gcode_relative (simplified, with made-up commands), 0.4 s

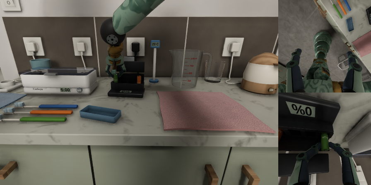R 531 -369 65, 47 -33 -82, 59 81 1, 10, tips 0 -10 97, 0 11 97. L 357 -31 352, 0 0 -100, 0 -100 0, 83, tips 0 50 96, 0 -49 97. Camera 102 -66 196, 67 -65 -35, -70 -72 0

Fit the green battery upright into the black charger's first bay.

T1 G91 G1 X0.1 Y0.1 Z-5.7 A0.0 B0.0 C0.0 S0.0
T1 M100 (thumb) 0.0 -3.1 0.9
T1 M100 (index) 0.0 4.4 1.5
